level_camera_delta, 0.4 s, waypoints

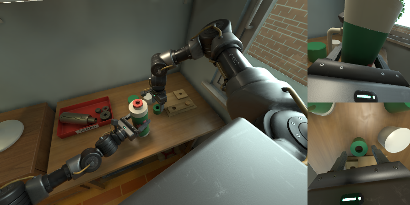R 24 598 487, 0 100 0, -54 0 84, 74. L -60 531 359, 69 -1 72, 72 0 -69, 82. Base. Camera 661, 0 76 65, 100 0 0

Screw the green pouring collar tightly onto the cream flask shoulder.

R500530501 L500500500500500500490 B500500500
